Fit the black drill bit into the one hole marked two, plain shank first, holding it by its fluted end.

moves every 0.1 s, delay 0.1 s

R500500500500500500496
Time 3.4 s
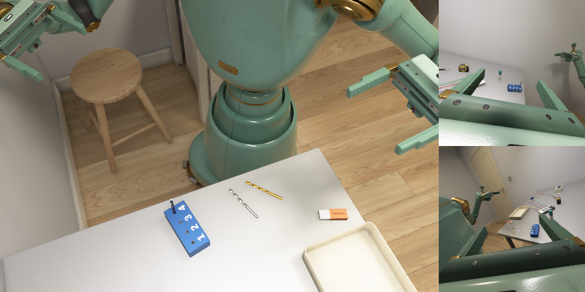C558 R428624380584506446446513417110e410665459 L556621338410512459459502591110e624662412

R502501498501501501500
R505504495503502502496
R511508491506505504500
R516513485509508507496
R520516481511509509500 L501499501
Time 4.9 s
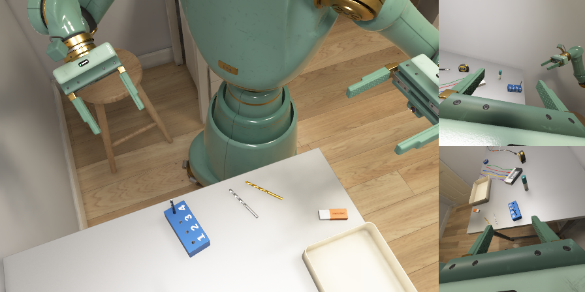C558 R455647355542566437411518459077e412657441 L556621338410512459458502591110e624662412

R520517482512510509496e495468472
R519517482512510510500e498464469
R520516483512510509495e504463466
R520517483513510509500e509462464
R520518483513510509496e516463464
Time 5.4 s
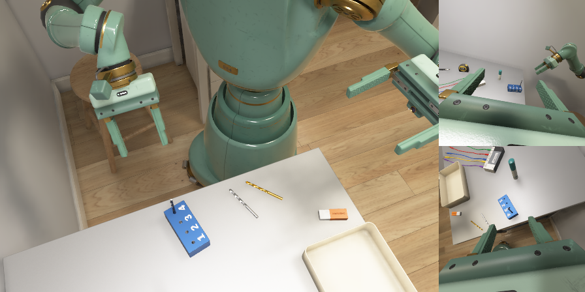C558 R466657345519584449403509479068e413639425 L556621338410512459458502591110e624662412

R519522481511509509500e522466466
R517529479510509508496e526472470
R512529482507506505500e521482479
R506522488e512490489
R501513495e503495496
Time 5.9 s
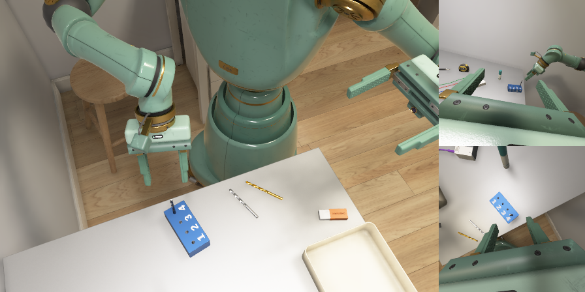C558 R473670336503592461400500492060e423627412 L557621338410512459458502591110e624662412

R500505498500500500500e500496499
Re500497499
R501500500
hold
hold
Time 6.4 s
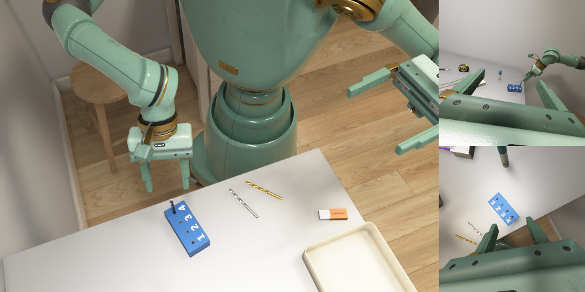C558 R473671335503592461400500492060e423626411 L556621338410512459459502591110e624662412

R500501500500500499487
R501507497
R502515494500500500486
R503523491e508506497
R503528489500500500487e510506496
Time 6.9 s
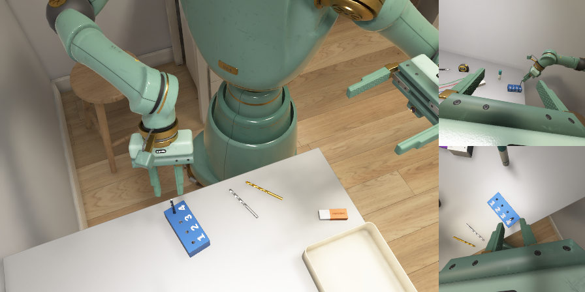C558 R474677333503592461400500492033e426628410 L556621338410512459458502591110e624662412

R502526490
R501521492
R501510496
R500503499
hold
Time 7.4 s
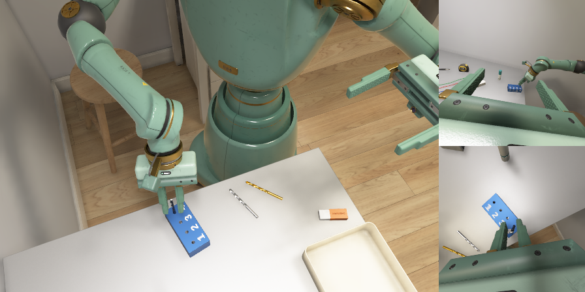C558 R475686330503592461400500492020e429631409 L556621338410512459459502591110e624662412

R500500500499500500480
hold
R500499501500500500500
hold
hold
hold
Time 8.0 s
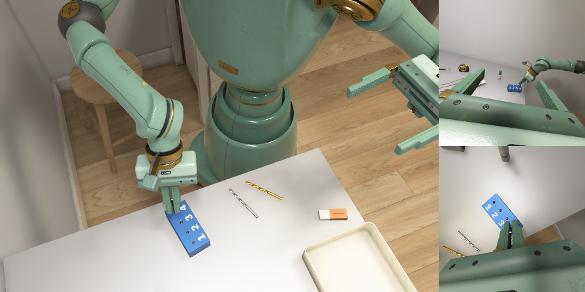C558 R475686330504592461400500492005e429632409 L556621338410512459459502591110e624662412

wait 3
R500499501
hold
hold
R500494501
R500488501
R500482500
R500479500
R501478499
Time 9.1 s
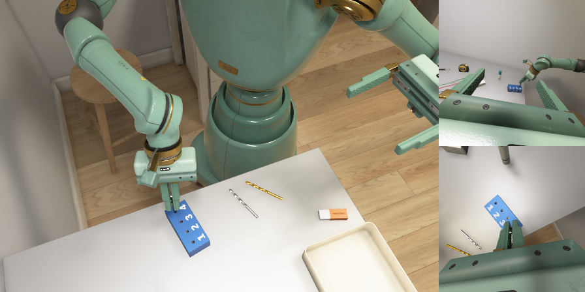C558 R475681330503592461400500492005e428628409 L556621338410512459459502591110e624662412

R502481496
R508486488
R513491480
R516497477
R514502479
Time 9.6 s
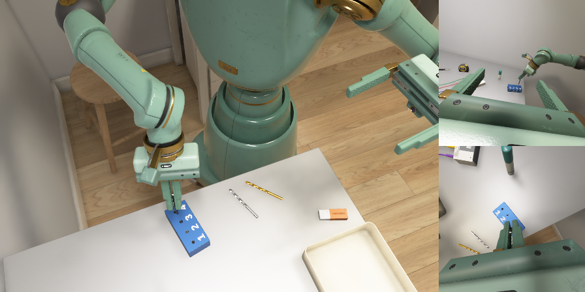C558 R479673324503592462400500492005e437623404 L556621338410512459458502591110e624662412

R508505486
R504505494
R501504499
hold
hold
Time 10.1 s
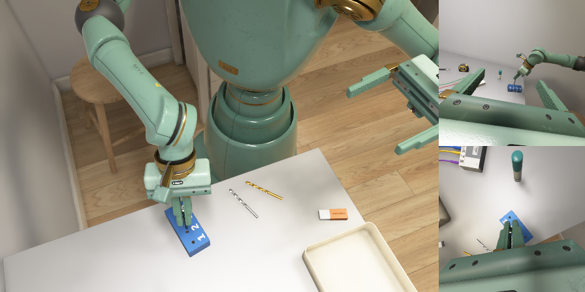C558 R482676319503592461400500492005e442624402 L556621338410512459459502591110e624662412

hold
R499503500
R499507500
R500509500
R500508500
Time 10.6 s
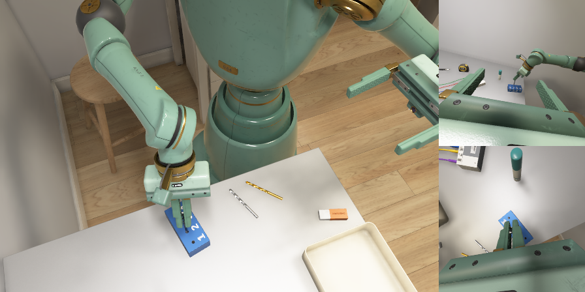C558 R482678319503592461400500492005e442625402 L556621338410512459459502591110e624662412

R500506501
R500504501
R500504500
R500504500
hold
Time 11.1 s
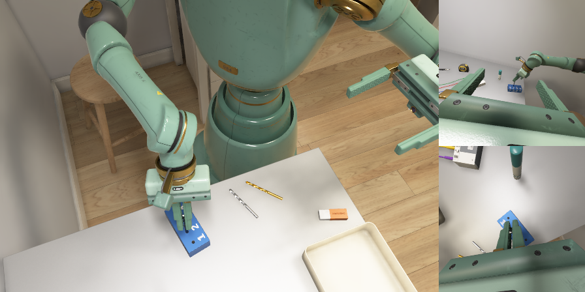C558 R482681319503592461400500492005e443627403 L556621338410512459459502591110e624662412

hold
hold
R500503501
R500507501
R500511500
R500511500
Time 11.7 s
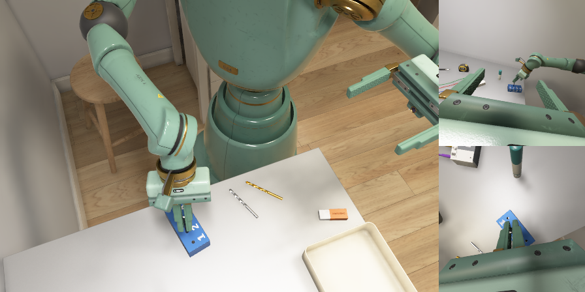C558 R482684319503592461400500492005e443629403 L556621338410512459459502591110e624662412

R500509500
R500505501
R500502501
hold
hold
R500501500501500500519
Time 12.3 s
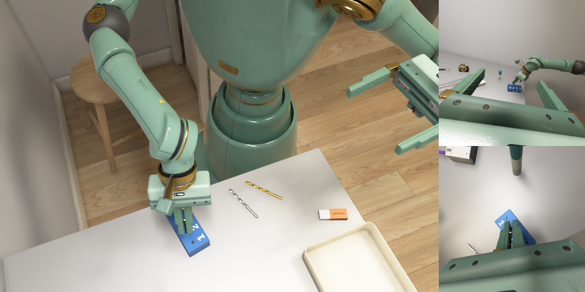C558 R482686319503592461400500492005e443630403 L556621338410512459459502591110e624662412

hold
R500500500500500500500
R500499501
R500495503500500500513
R500488505
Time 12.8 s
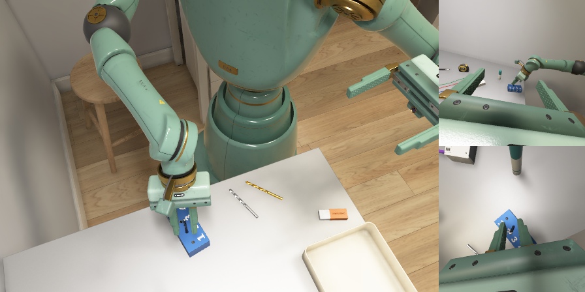C558 R481686319503592461400500492036e443630403 L556621338410512459459502591110e624662412

R500476510500500500513
R499463516
R498455520500500500530
R498452520e479475505
R499459518501500500531e485479504
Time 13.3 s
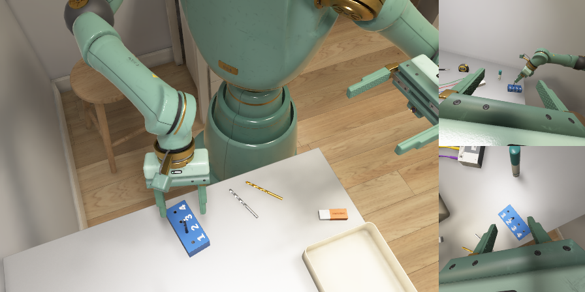C558 R481670326503592460400500492080e433620405 L556621338410512459459502591110e624662412

R499470513
R499482507
R500492503500500500500
hold
hold
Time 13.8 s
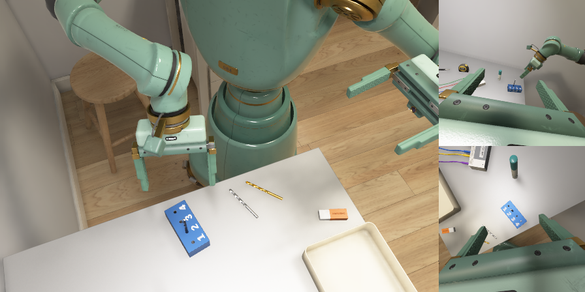C558 R481659330503592461400500492110e430615406 L556621338410512459459502591110e624662412

hold
hold
hold
hold
hold
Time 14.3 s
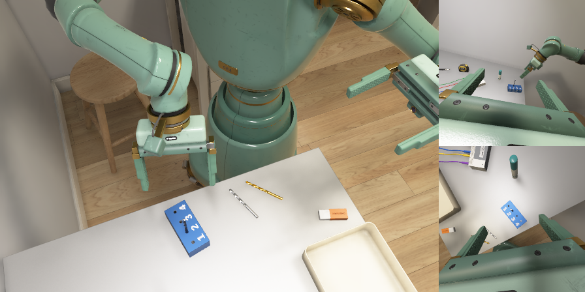C558 R480659330503592461400500492110e430615406 L556621338410512459459502591110e624662412

hold
hold
hold
hold
hold
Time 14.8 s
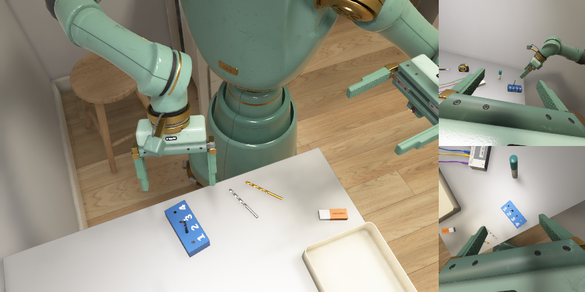C558 R480659330503592461400500492110e430615406 L556621338410512459459502591110e624662412

done
